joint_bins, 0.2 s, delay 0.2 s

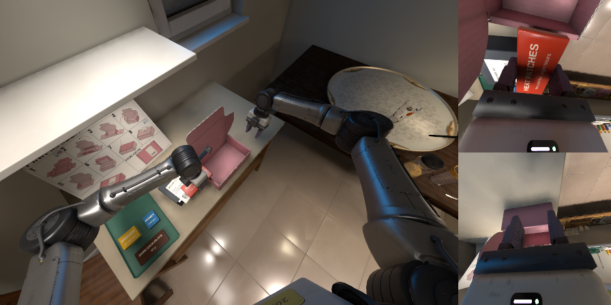R joints 73 44 -88 72 99 -77 -93, 586 -298 891, -14 27 -95, -88 -47 -1, 44. L joints 67 21 -85 104 68 -93 20, 447 21 907, 0 1 -100, -88 -47 0, 57. Torso joints 360. Base. Head -22 61. Camera 220 -24 1491, 44 -18 -88, -37 -93 0

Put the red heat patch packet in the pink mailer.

128 128 128 128 128 128 128 119 130 99 126 84 127 135 114 146 128 128 128 128 128 128
